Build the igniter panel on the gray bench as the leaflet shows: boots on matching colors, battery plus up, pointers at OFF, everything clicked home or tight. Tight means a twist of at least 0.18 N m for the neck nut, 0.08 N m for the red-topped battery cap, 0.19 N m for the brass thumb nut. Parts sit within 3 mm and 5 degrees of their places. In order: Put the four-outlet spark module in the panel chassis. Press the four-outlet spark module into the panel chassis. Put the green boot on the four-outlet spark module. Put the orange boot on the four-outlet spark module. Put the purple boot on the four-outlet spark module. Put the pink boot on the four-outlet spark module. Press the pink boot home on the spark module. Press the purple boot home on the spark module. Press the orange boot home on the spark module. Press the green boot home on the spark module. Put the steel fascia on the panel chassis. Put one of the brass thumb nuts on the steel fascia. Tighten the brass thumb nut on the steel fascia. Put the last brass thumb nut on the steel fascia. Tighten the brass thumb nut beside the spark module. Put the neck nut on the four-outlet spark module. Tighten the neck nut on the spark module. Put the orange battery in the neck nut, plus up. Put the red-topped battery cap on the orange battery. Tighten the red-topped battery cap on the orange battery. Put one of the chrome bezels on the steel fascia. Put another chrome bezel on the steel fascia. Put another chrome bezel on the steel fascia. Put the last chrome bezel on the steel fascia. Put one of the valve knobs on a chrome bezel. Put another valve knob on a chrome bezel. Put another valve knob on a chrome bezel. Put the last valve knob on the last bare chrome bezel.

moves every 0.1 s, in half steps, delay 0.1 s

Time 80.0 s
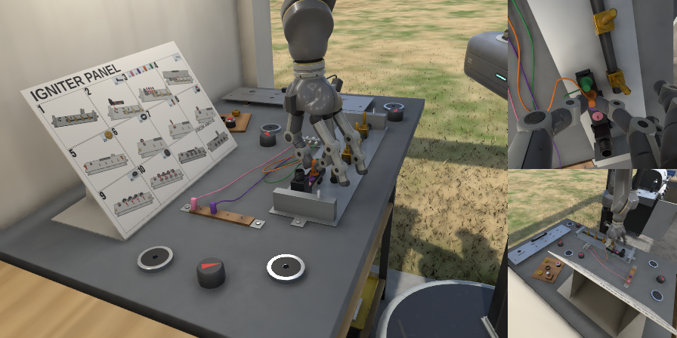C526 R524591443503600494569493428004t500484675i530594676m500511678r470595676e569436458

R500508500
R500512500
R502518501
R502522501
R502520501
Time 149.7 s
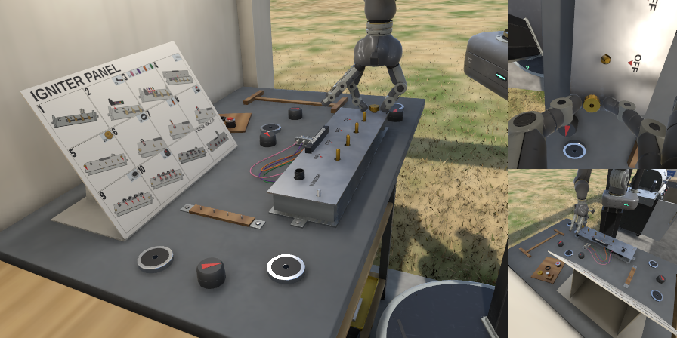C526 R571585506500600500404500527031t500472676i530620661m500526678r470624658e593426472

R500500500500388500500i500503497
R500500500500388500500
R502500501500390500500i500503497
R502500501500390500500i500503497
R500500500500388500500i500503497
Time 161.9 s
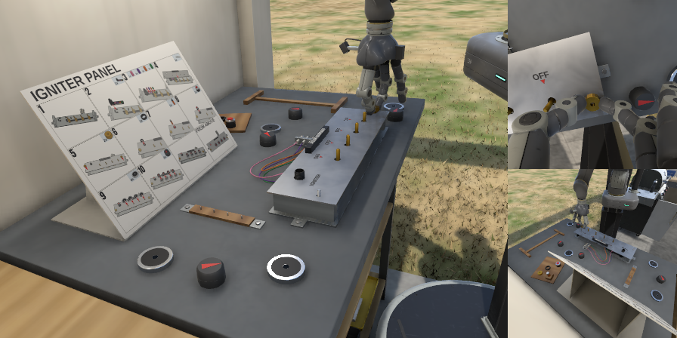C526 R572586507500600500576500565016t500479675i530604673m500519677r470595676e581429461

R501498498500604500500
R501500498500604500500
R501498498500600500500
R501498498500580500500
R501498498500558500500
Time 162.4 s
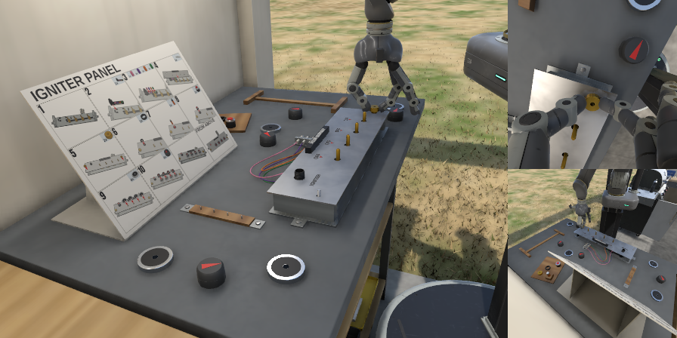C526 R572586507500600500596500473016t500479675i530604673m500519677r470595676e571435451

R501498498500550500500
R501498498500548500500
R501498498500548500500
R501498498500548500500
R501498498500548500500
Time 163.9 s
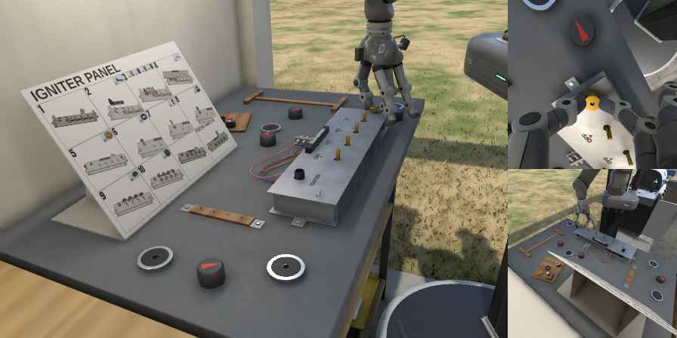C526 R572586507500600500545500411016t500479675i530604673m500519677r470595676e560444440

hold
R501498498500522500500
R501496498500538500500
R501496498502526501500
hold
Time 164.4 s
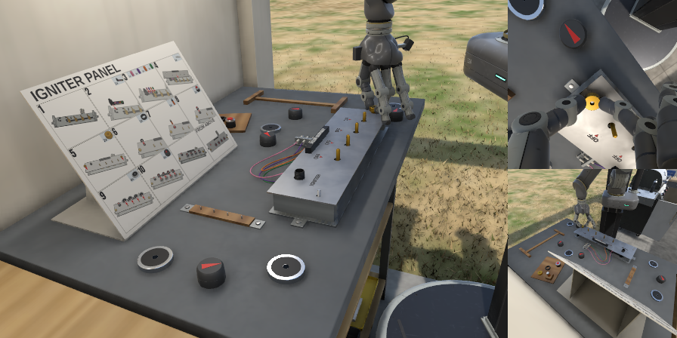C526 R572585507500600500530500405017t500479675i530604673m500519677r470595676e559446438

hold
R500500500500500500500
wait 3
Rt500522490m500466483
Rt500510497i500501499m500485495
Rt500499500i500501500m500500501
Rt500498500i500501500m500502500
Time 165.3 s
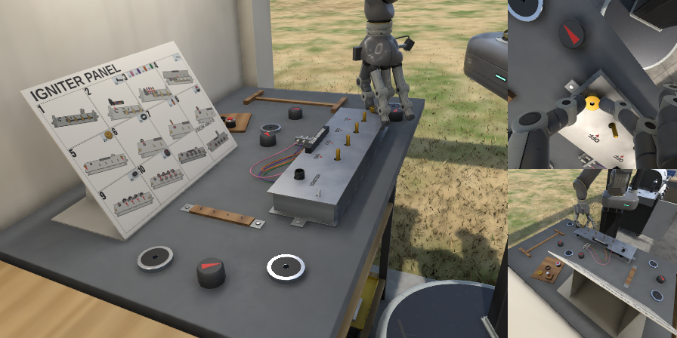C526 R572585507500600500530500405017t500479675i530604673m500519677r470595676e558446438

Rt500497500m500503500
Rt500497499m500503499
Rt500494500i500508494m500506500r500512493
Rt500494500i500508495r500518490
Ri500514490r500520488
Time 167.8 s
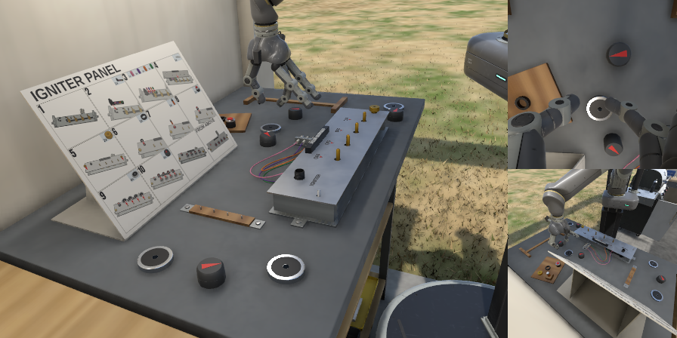C526 R502584529501599512589504455035t500469676i530623658m500528678r470625657e543467443

R391504536507462498500
R390504538507464498500
R397506535505466497500
R405506531504468499500
R416504529504472499500
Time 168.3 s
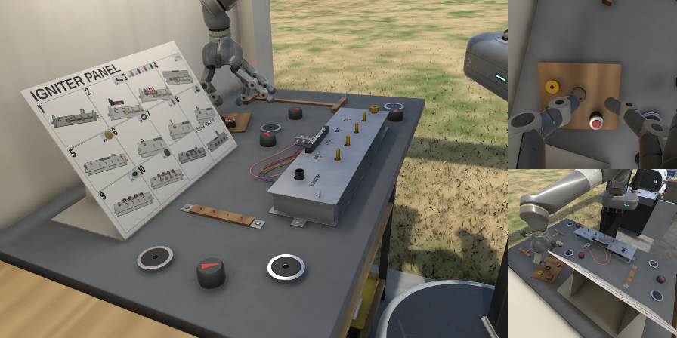C526 R473585539501599517599501488035t500469676i530623658m500528678r470625657e537484457

R428504524504476499500
R446510519504482501500
R469520513501490502500
R486520506
R495510503499498502500
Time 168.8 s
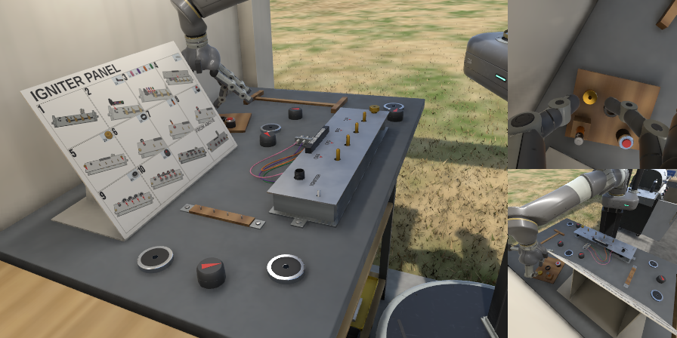C526 R458588544500598519600499505035t500469676i530623658m500528678r470625657e536501472

hold
hold
hold
R501508498
R501516498
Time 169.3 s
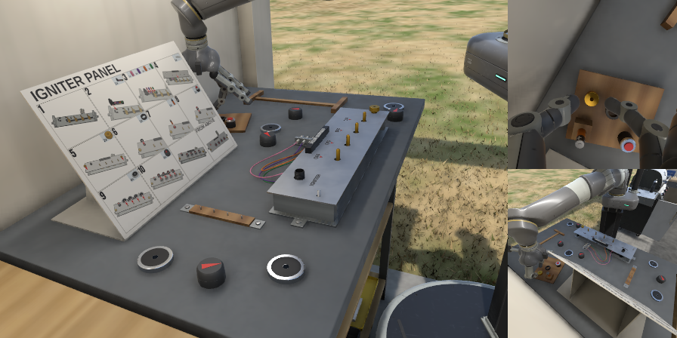C526 R458589544499598519600500505035t500469676i530623658m500528678r470625657e536502473

R500522500
R500524500
R500520500
R500512500
R500506500
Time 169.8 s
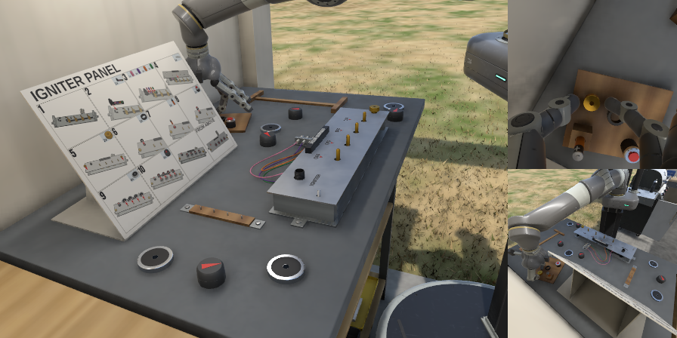C526 R458595544499598519600500505035t500469676i530623658m500528678r470625657e536505474

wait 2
Rm500497500
Rm500489500
Rt500505499i500500499m500493499r500498502
Rt500507499i500499501m500493498r500495505
Rt500510498i500498502m500495497r500494505
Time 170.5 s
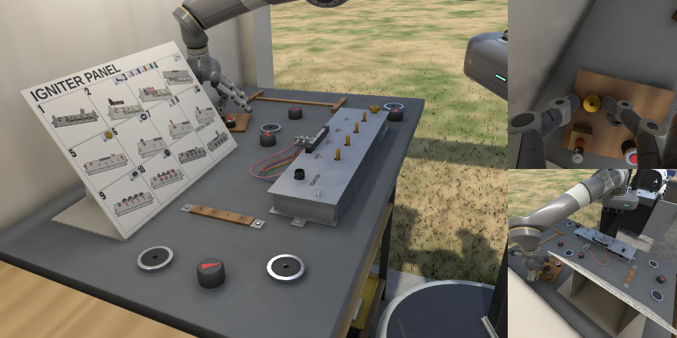C526 R458595544499598519600500505028t500469676i530623659m500521678r470625657e536506474

Rt500507499i500499500m500497499r500496503
Rt500506499i500499501m500496499
Rt500505499m500494499r500502498
Rt500505499i500495503m500491498
Rt500506499i500498502m500489497r500504497
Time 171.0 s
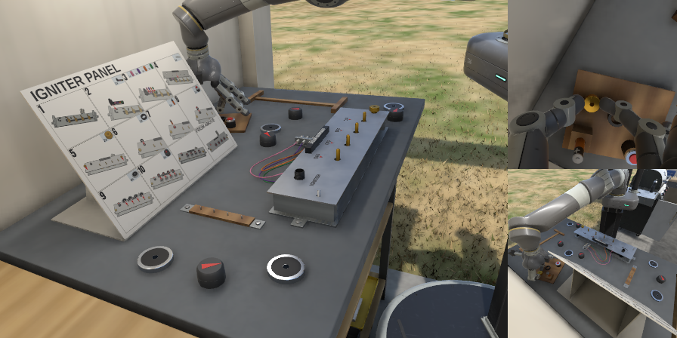C526 R458595544499598519600500505019t500477675i530620661m500520676r470615666e536506474

Rt500507498i500498501m500488496r500504497
Rt500509497i500496502m500487495r500503497
R500498500t500510497i500499501m500486495r500501499
R500492500t500511497i500503498m500485494
R501482498m500484494r500496503
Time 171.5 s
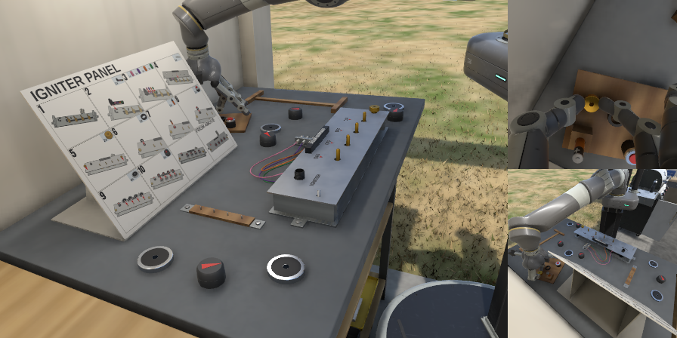C526 R458595544499598519600500505018t500477675i530611668m500519677r470617664e536506474

R503462497500498500500t500512496i500502498m500482493
R507444496501494498500m500481492
R522432490501486496500t500513495i500499500m500479492r500497502
R536432484502476494500t500514495i500496503m500478491r500497502
R552448472500464494500t500515495i500494504r500497502
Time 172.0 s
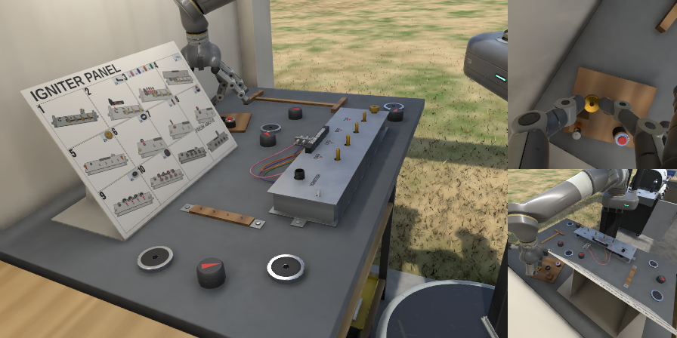C526 R460584543499598519599499511017t500478675i530615665m500518677r470613667e536495469

R565466465501454490500t500516494i500493505m500477490r500497502
R577482461502446488500i500496503m500475489r500497502
R585492455500438485500t500517493i500496502m500474488r500497502
R587498447501430484500
R580500443501422484500t500518493m500472487r500497501
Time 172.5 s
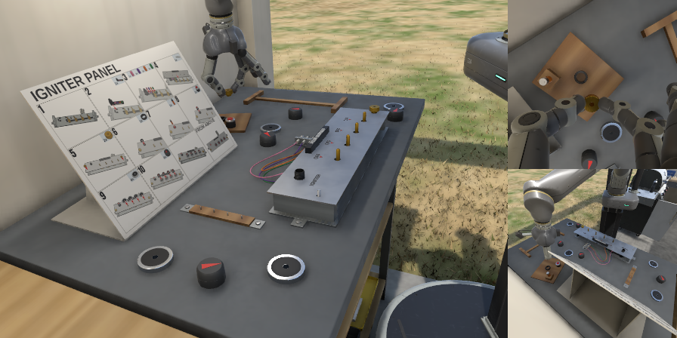C526 R478575533498598520583491555017t500478675i530608670m500518677r470609669e543469454

R570500436501416482500t500519492i500497502m500471486r500498501
R560500433502410480500i500496502m500470486r500497502
R548500431502406480500t500520492m500469485r500496502
R539498428502404480500t500521491i500497502m500468484
R532498428502404480500
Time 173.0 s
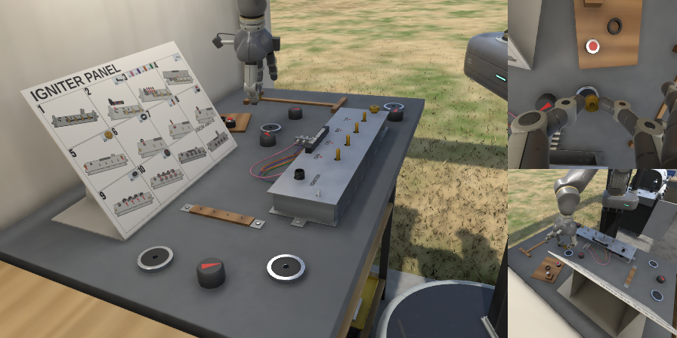C526 R497576515497598520512481597017t500478675i530603672m500518677r470605672e556448448

R526500428502404480500t500522491i500497501m500466483r500497501
R519500431502404480500
R515500429501404482500t500524490i500497501m500465481r500497502
R516500427501404482500t500524489i500498501m500464480r500498501
R515500429502404480500t500525489m500463480r500497502
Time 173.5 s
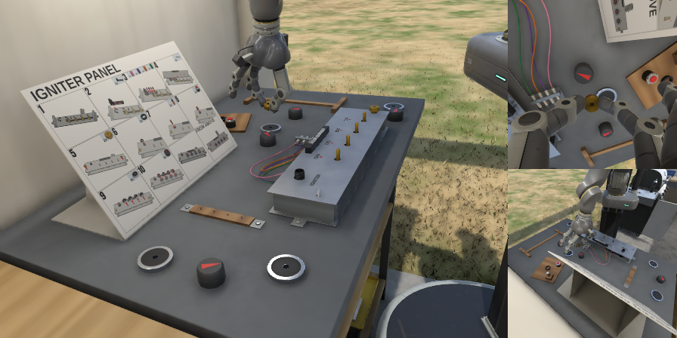C526 R503575495496598519426484565016t500478675i530599674m500518677r470600674e567438447

R515500429502404480500i500498501m500462479
R515500429503406482500
R515500429503404482500t500526488i500498501r500498501
R513498429503404482500
R515500429503404482500
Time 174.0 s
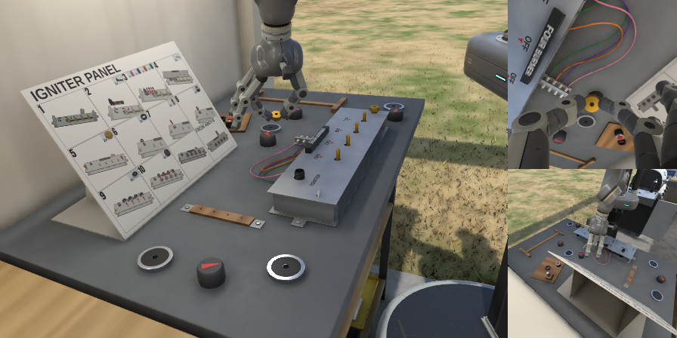C526 R508575475495598519403500477016t500479675i530597675m500518677r470597676e573433446

R515500429503406482500
R515500429503404482500
R515500429503404482500
R515500429505404483500
R515500429505404483500
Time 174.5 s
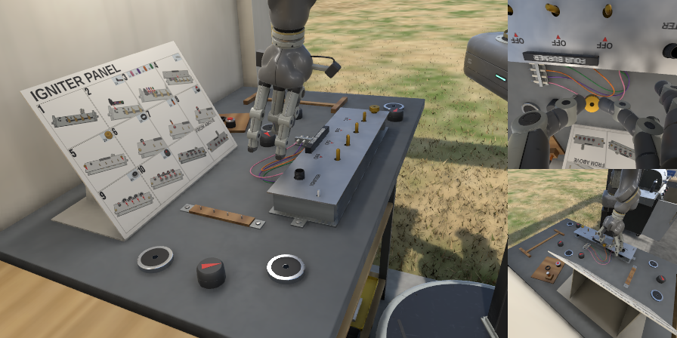C526 R512575455495598518463515408016t500479675i530596676m500518677r470596676e577430446

R515500429503404482500
R513500429505404483500
R515500429505404483500
R516500427505404483500
R515500429505404483500
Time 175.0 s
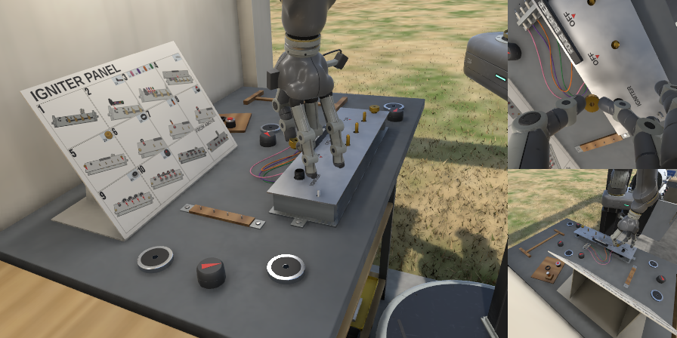C526 R516575435494598518554519418016t500479675i530596676m500518677r470596676e578430444

R515500429505404483500
R513500429505406483500
R513500431505410485500
R512502439505418485500
R511506451504432489500
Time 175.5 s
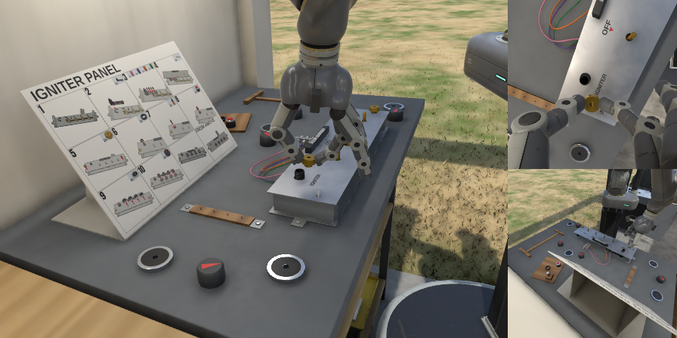C526 R519576416493598518600508495016t500479675i530596676m500518677r470596676e575432442

R507514462502450492500
R505524476502470494500
R503524490501486498500
R501516498
R500504500498500499500t500525489i500499501m500461478r500499500
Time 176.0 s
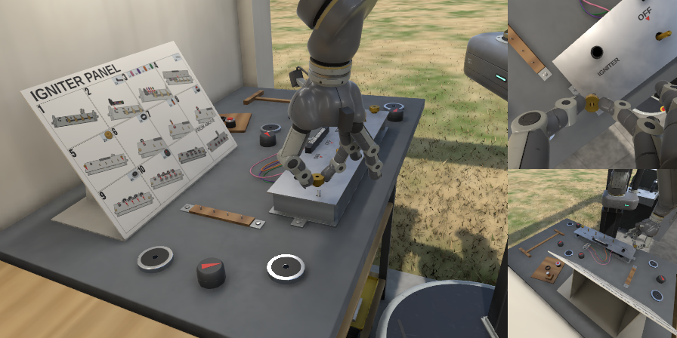C526 R521580407493598518593500537016t500479675i530596676m500518677r470596676e570436440

R500500500
R500500500500500500500
hold
hold
R501502502
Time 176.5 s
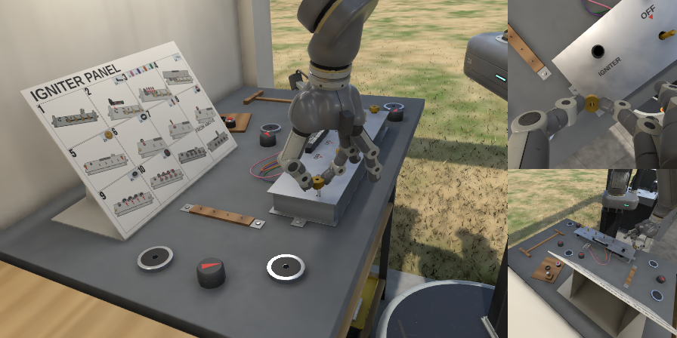C526 R521581407493598517593500537016t500479675i530595676m500518677r470595676e569436440

R505504504502498501500
R508506502
R504508501
R501510502
R500510500
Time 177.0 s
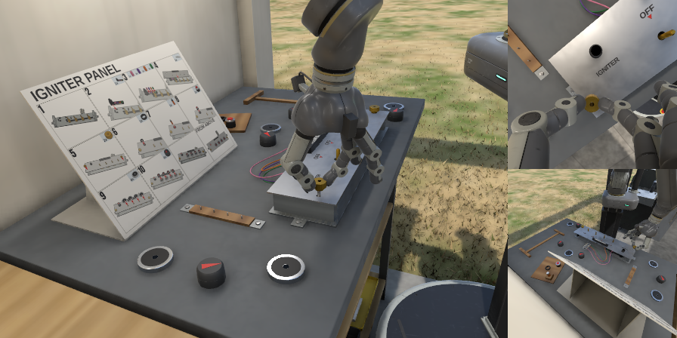C526 R522582407492598518592500538016t500479675i530595676m500518677r470595676e569437439

R500508500
R500506500
R500506500
hold
R502502501
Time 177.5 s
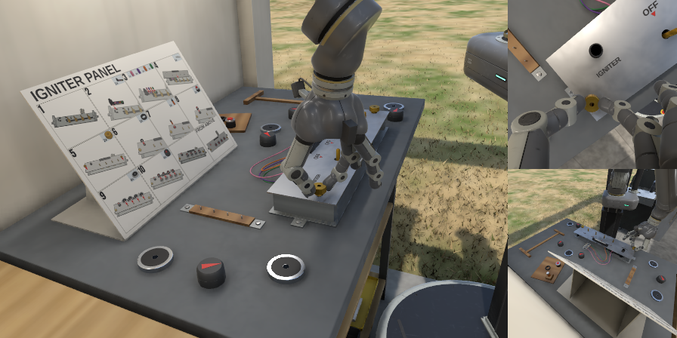C526 R522585407493598518592500538016t500479675i530595676m500518677r470595676e567438439

hold
hold
R500502500500512500500
R500502500500526500500
R500502500501546498500
R500502500501566498500
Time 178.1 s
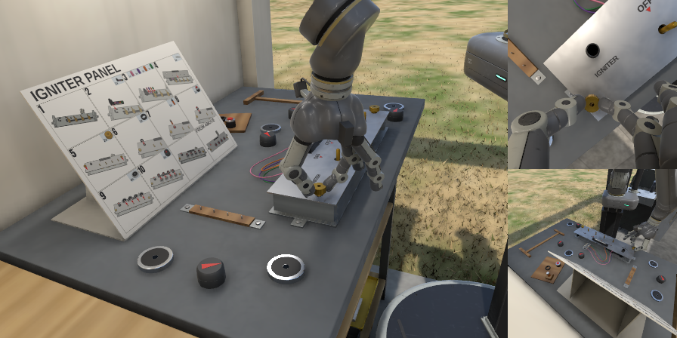C526 R522585407494598519596500529016t500478675i530595676m500518676r470595676e567438438

R498502499500590500500
R498502501500608500500
R498502501500614500500
R499502502500614500500
R499502502500614500500e496504499
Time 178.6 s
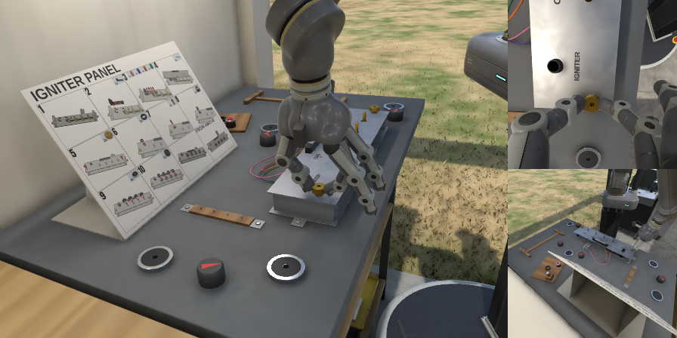C526 R522585407511598516584500445016t500479675i530595676m500518676r470595676e563441437

R499502502500614500500
R499502502500614500500
R501502504500614500500
R501502504498614499500
R501502502498614499500
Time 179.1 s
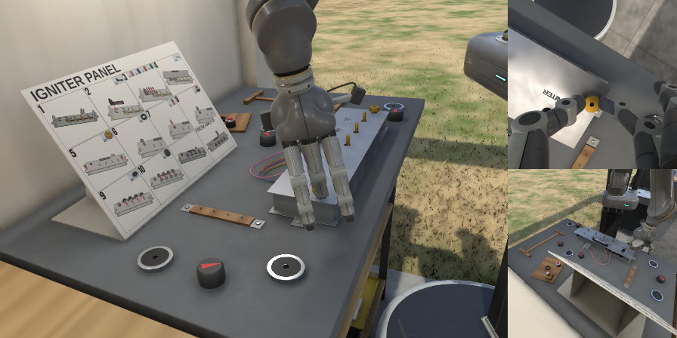C526 R522585407519598498489501401016t500479675i530595676m500518676r470595676e564441438

R503502503500614500500
R503502503500614500500
R503502503500614500500
R504502501500614500500
R504502501500614500500
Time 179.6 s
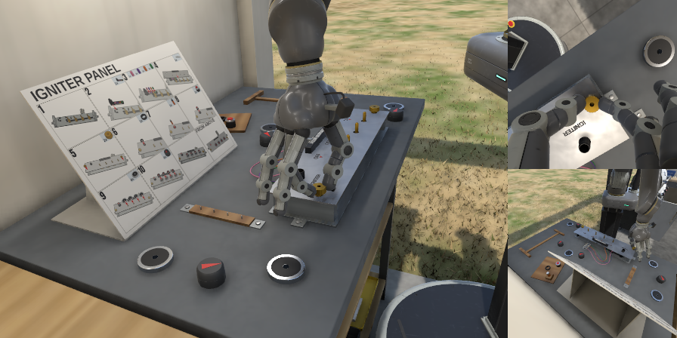C526 R522585408507598482406500465016t500479675i530595676m500518676r470595676e570436438

R504502501500612500500
R504502499500606500500
R504502499502600501500
R504502499502592501500
R502502499502582501500
